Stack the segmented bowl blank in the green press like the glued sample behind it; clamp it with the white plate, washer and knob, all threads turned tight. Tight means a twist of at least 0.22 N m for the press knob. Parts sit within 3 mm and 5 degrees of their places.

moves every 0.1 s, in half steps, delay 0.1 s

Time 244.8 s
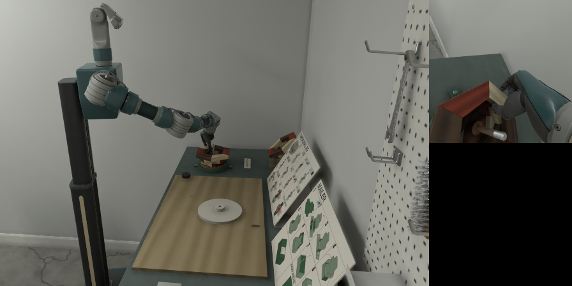C520 R492674701517598509458499591017t515525624i515568625m507545562r489542556l478542551e464608604

Rt501508498i501492498
Rt500499500i500499500
Ri500501500
Rt500499500i500502500
Rt500498500i500502500
R498500501t500497500i500502500
Rt500492500i500508500m500499504r500500503l500499501
Rt500491500i500510500m500498507r500499504l501498505
Rm500499508r500498507l500499504
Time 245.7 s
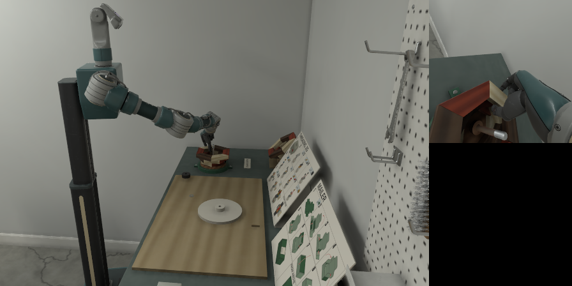C520 R493674701517598509458499591025t515520624i515574626m507545563r489542557l478541551e464609604

Rt500496500i500503500m500500506
Rm500500505r500500503l500500502
Rr500500502
R494492499r500500502l501500502
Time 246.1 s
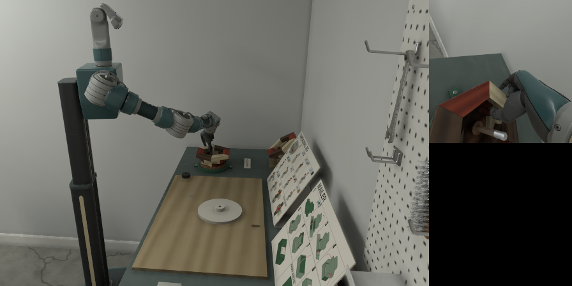C520 R493674701517598509458499591035t515513624i515581626m507543572r490540563l478540556e464609604

R492478498498502501500r500500502
R486464485499504503500l501500502e517480475
R480456468498506504500
R480460442497510507500
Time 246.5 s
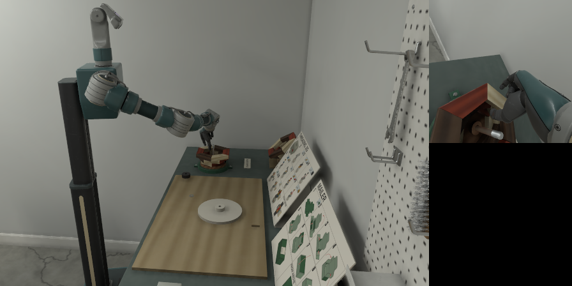C520 R491670700516598508460499591035t515512624i515581626m507543574r490540565l478540558e466606601

R484472418498512508500l500499501
R492484404498514508500
R501494398496516509500e504492404
R506500400496514509500e498492409
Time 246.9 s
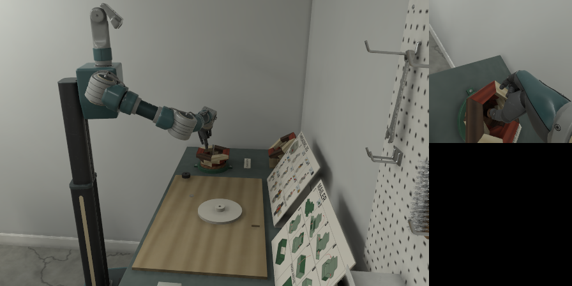C520 R488664683512599505468499595035t515512624i515581626m507543574r490540566l478539559e469604582

R513504403496514509500e489496415
R515508403496514509500e483498419
R517510402496516509500e480498423
R519510401497516511500e477496425
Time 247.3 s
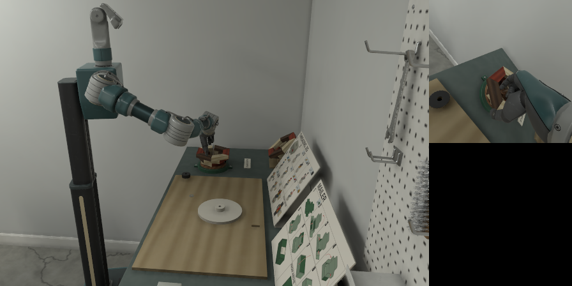C520 R490664661506600502479499598035t515512624i515581626m507543574r490540566l478539560e467602562

R520510403497516511500
R520510403497516511500
R519510401497516511500
R519510401497518511500
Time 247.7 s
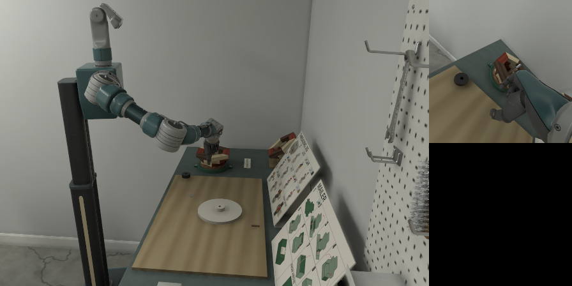C520 R494667639498600501491499600035t515512624i515581626m507543574r490540566l478539560e461602546

R519510401499518510500e468492445
R520510403499516510500e471486450
R520510403500516512500
R519510401500516512500
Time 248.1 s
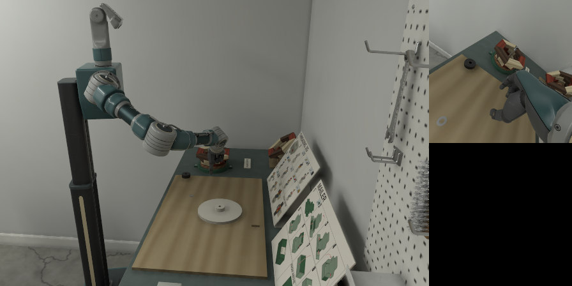C520 R498669617490599501504499600035t515512624i515581626m507543574r490540566l478539560e454600533

R519510401499516510500
R517512402501514509500
R517510402501514509500
R519512401500514507500e483492480
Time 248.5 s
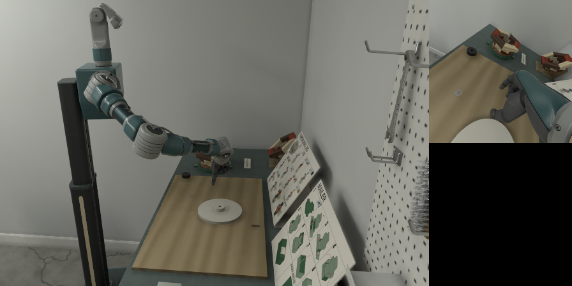C520 R502671595482598504516499599035t515512624i515581626m507543574r490540566l478539560e447599525

R520512403500512507500e489492486
R518518411501510506500
R514526423500508504500
R508530445499504503500
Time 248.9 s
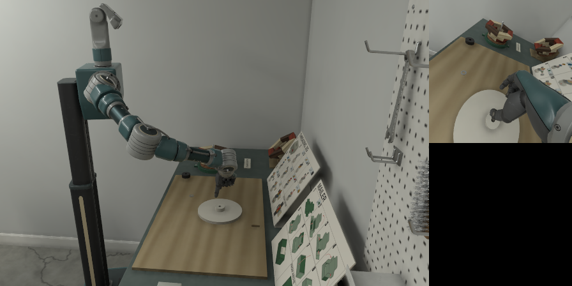C520 R506674574477597507526499597035t515512624i515581626m507543574r490540566l478539560e443598522

R503528470499504503500
R498520489
R497510499
hold
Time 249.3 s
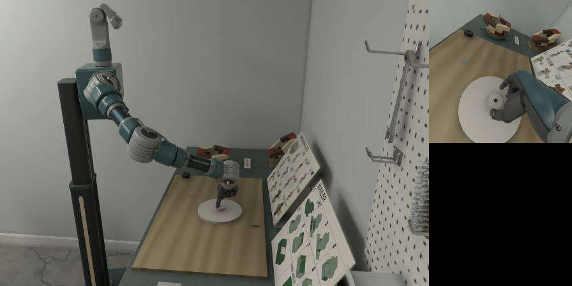C520 R508680565475597508529500596035t515512624i515581626m507543574r490540566l478539560e443601523

hold
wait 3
R497496502
hold
hold
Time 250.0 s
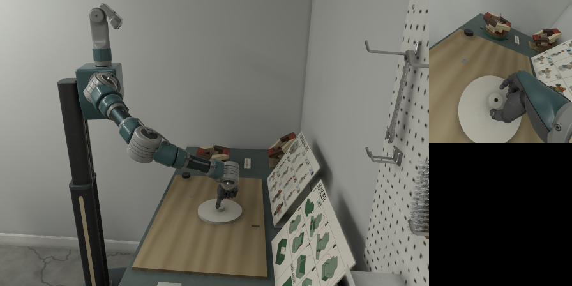C520 R508681565475597508529500596035t515512624i515581626m507543574r490540566l478539560e443601523

hold
R498510504t500505500i500495500
R498522504
R497524502t500505500i500495500
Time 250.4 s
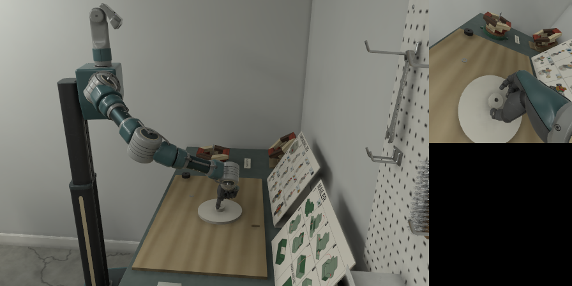C520 R508682565475597508529500596032t515514624i515579626m507543574r490540566l478539560e444601524

R496518500t500504500i500494500
R497510502t500504500i500494500
R497504502t500504500i500494500
Rt500504500i500494500
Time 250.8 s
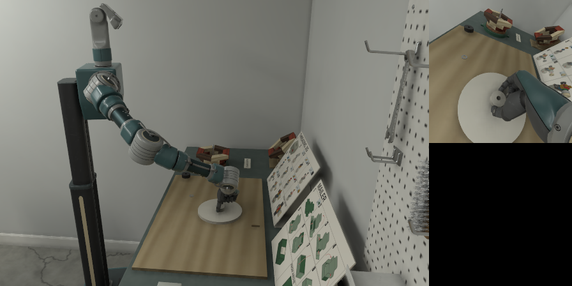C520 R508686565475597508529500596024t515519624i515572626m507543574r490540566l478539560e444604526

Ri500495499
Rt500510498i501489497m500500498r500500498l501500498
Rt501517496i502483495m500500497r500500497
R498496501t502519496i503482495m500500497l501501497
R499484503t502520495i503481495m500500497r500500497
R499466506500502500500m500500497r500500497l501501498
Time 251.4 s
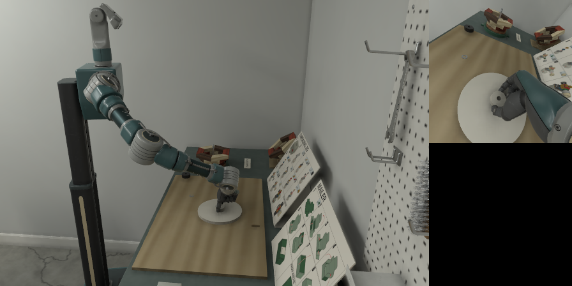C520 R507686565475597507529500596021t515521624i515569625m507543571r490540563l479539557e444604526

R497446518500506500500m500500497l500500498e495470480
R498432534500508500500t501519496m500500497r500500497l500500498
R499436562500514500500
R497452586500522500500m500500497r500501497l500501498
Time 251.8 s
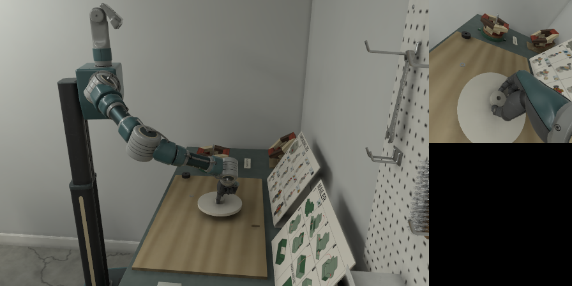C520 R508676569475597508532500595020t515521624i515570625m507543567r490540560l479540555e443598521

R497464601500526500500
R496472604500528500500e513490506
R495474606502530499500m500501498r500501498l500501498e519490512
R495474606502532499500e525488517
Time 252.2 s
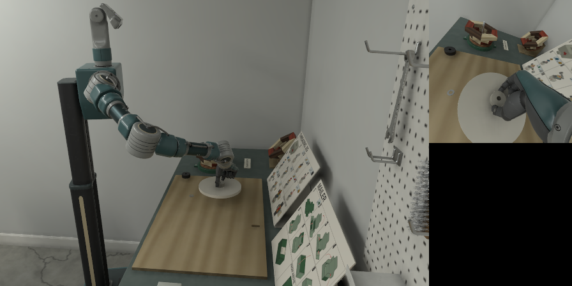C520 R508668589477597512549501587021t515521624i515570625m507543564r490541558l478541553e444595521

R495474606502532499500
R497474605502532499500t502519496m500501499r500502499
R495474606501532502500
R495474606501530502500
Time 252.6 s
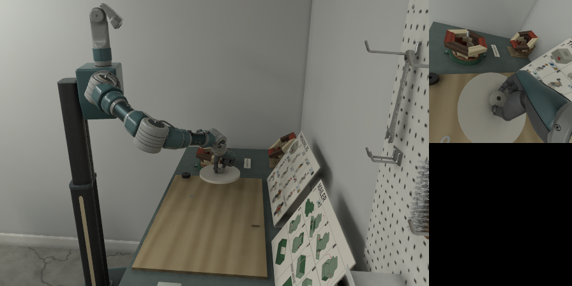C520 R508663612481597517568500574021t515521624i515570625m507545563r490542556l478542551e450593526

R495476606500530500500
R496476604500528500500
R495476602502524499500
R495478598502518499500
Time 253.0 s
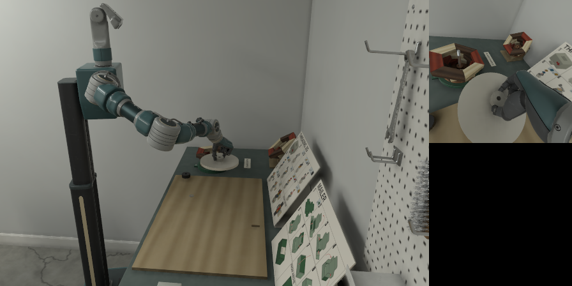C520 R508659635485597521582500558022t515521624i515570625m507545562r490543556l478542551e459597538

R492482585500514500500e528514568
R492488571500508500500e524506558
R490492553500504500500
R490494537500504500500
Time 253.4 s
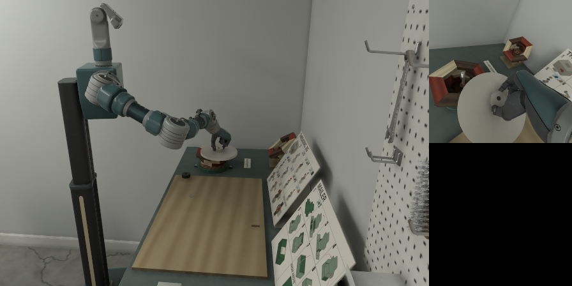C520 R508655654487597523587500549022t515521624i515570625m507545562r490543556l478542551e465601553

R495494519
hold
R498498501
hold
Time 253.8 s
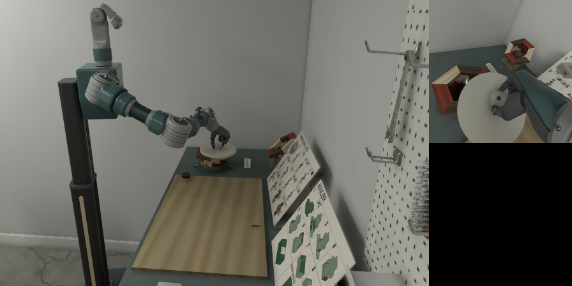C520 R507655659488597523588500547022t515521624i515570625m507545562r490543556l478542551e466602557

hold
Rt503519496
hold
R497500502
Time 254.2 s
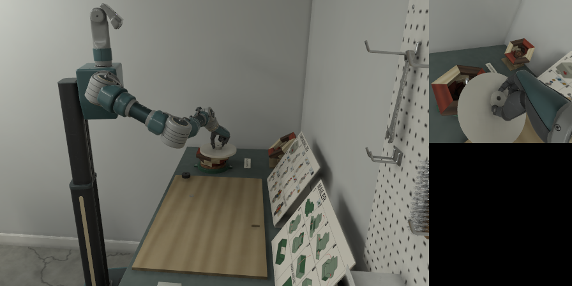C520 R507655659488597523588500547022t515521624i515570625m507545562r490543556l478542551e466602557

hold
hold
hold
hold
hold
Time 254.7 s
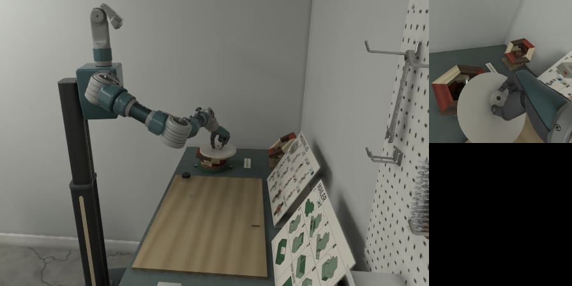C520 R507655659488597523588500547022t516521624i515570625m507545562r490543556l478542551e466602557

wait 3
R493498519
R488498538499500498500
R481498561
R479498576497500499500
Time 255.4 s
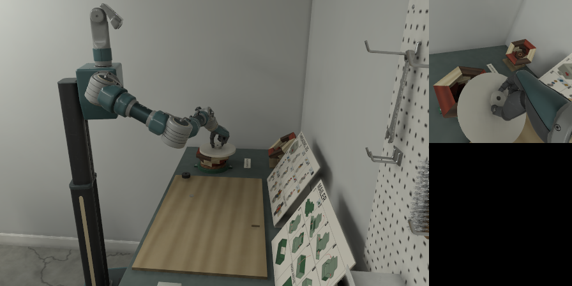C520 R506655662488597523588500547022t516521624i515570625m507545562r490543556l478542551e467603560

R476498583497500499500e512502577
R477498580496500498500e509500575
R481496564e505500561
R485498544
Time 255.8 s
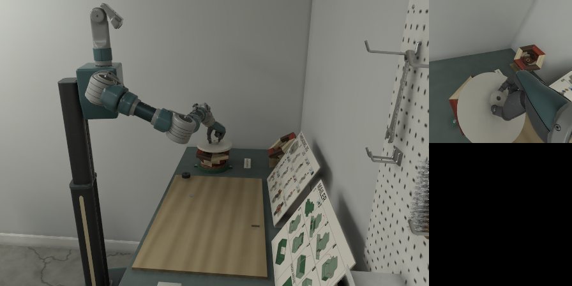C520 R502655679489597521588500547022t516521624i515570625m507545562r490543556l478542551e469604576

R492502521
R495508508
R498508501t500519495
R497506499
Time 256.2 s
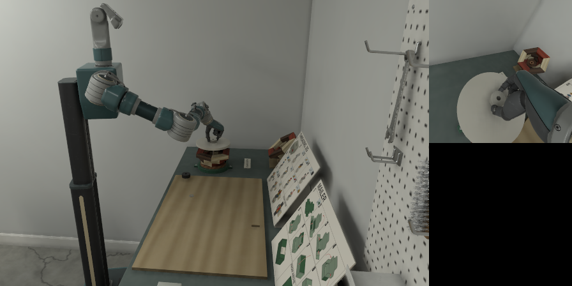C520 R500656685489597520588500547022t516521624i515569625m507545562r490543556l478542551e469605582

R496506500
R497506502
hold
hold
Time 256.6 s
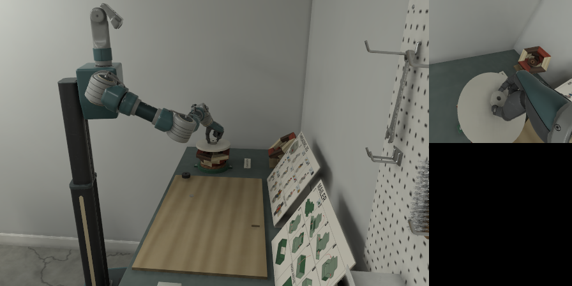C520 R500658685489597520588500547021t515521624i515570625m507545562r490543556l478542551e468606582

hold
R498506501t502519496
R498514501
R497518502
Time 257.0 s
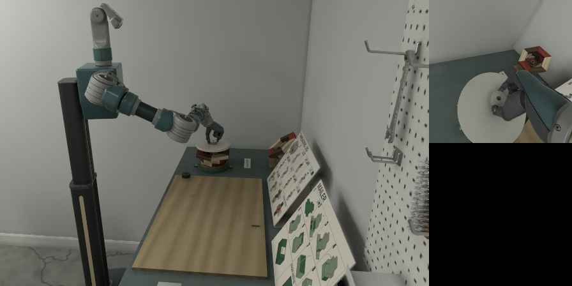C520 R500659685489597520588500547021t515521624i515570625m507545562r490543556l478542551e468606582

R497520502
R498520501
R498518501
R497514499
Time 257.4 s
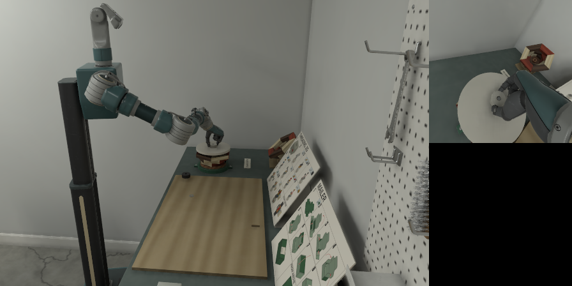C520 R500663685489597520588500547022t515521624i515570625m507545562r490543556l478542551e467608583

R497510499
R498504501
R497502502t503520495
hold
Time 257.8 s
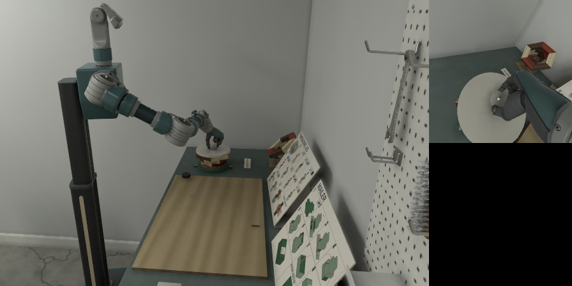C520 R500666685489597520588500547022t515521624i515569625m507545562r490543556l478542551e466610583

hold
R498502501t502519496i502482495
Rt502514498i501489498m500500501
Rt501499502i500506502m500499504r500499502l500500501
Rt500481502i500521502m500499506r500498504l501499502
Rt500472500i500534498m499499509r500498507l501498505
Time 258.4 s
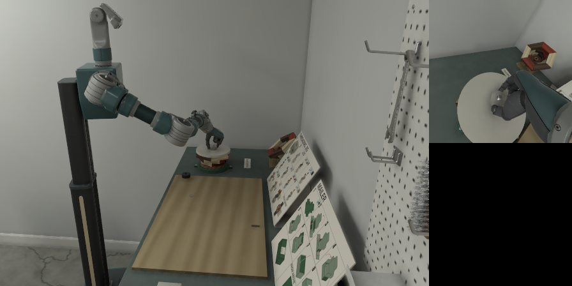C520 R500666685489597520588500547022t516521625i515571626m507545564r490543556l478542551e466610583

Rt499471496m499499508r500498507l501498506
Ri500515496r500499505l500499505
Rr500499503l500499504
Rr500500502l500500502
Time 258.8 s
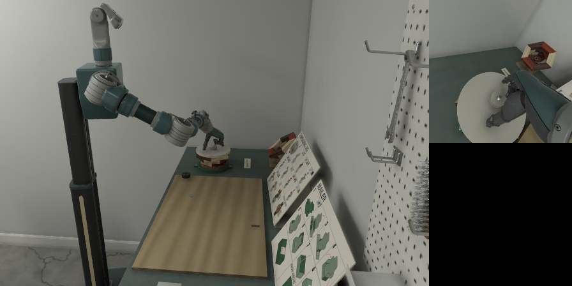C520 R500666685489597520588500547068t515490623i515604624m506543573r490540564l479539557e466610583

Rt500499500
hold
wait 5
R497492502t500510502i500489502
R497482502t500516502i500484501
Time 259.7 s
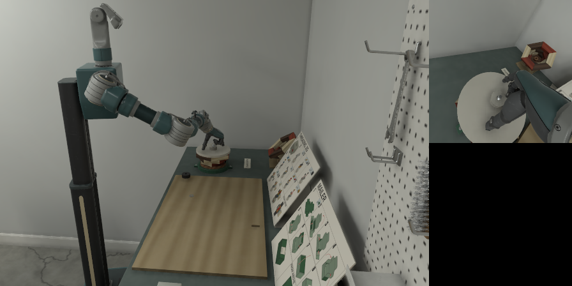C520 R500666685489597520588500547072t515487623i515606623m506543574r490540566l478539559e466610583

R496472498500502500500t500515499i500484496e510484496
R495468489499506498500t500511494i500487489
R488476465496514498500t500510487i501488484
R479488440494520499500t501511485i501490488
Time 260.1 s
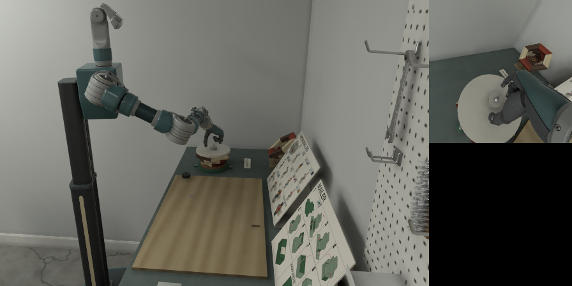C520 R500661684490597520589500545044t515505622i515585620m506543574r490540566l478539559e468607581

R474504417494526499500t501510488i501490494
R470518406494530499500t501512493i501492498e482516433
R468524402492534498500t500503498i500499499e479514435
R469526404492536498500t500502500i500498500e476516442
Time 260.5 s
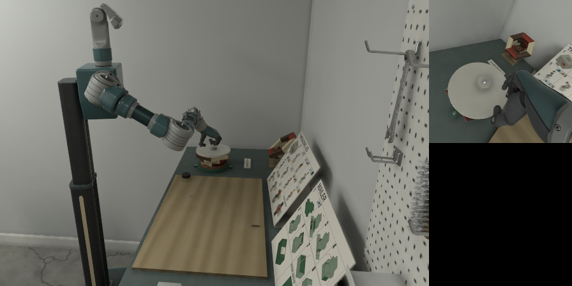C520 R495661667495598518596500528024t516519607i517572608m506543574r490540566l478539559e465610569

R471524407492536498500t500502500
R471524407491536501500
R472524409489536502500
R472524409489538502500t501503499i501496498m500500499r500500499e474510458
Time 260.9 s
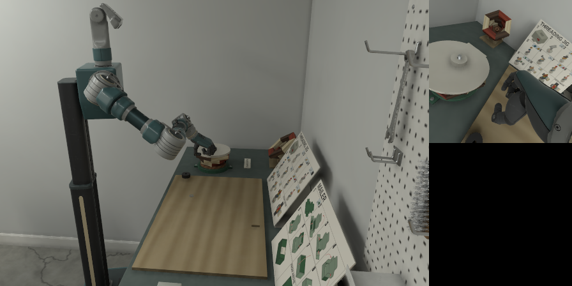C520 R489666646500599513600500501019t516522607i517570608m506543574r490540566l478539559e459614556

R471522407491538501500t500501500i500499500m500500501r500500501e474506455
R473522406491536501500t500501499i500498499m501500500r499500500e469506451
R471526405490534504500t500500501i500502500m500500501r500500501e466506448
R471526405492534503500i500501500e463502448
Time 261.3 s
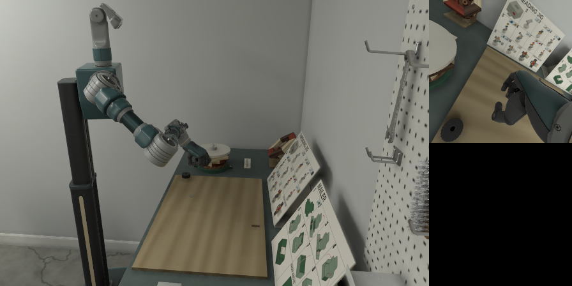C520 R483671625502600507596500473016t517524606i517568607m506543574r490540566l478539559e452616546

R472534409492532503500e463500452
R474542420493528504500e465502458
R481554439495518503500t500500499e468504468
R487558461498508501500e475506478
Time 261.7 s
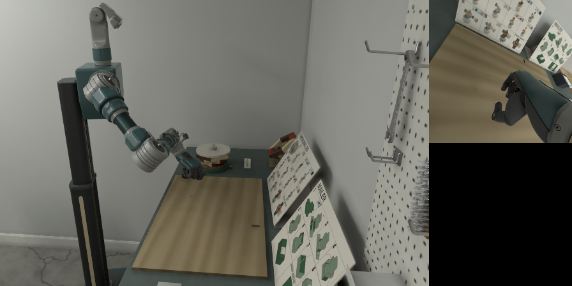C520 R477678605501600501587500451017t517525607i517569607m506543574r490540566l478539559e444617536

R492550479498504501500
R496536493
R497520499
hold
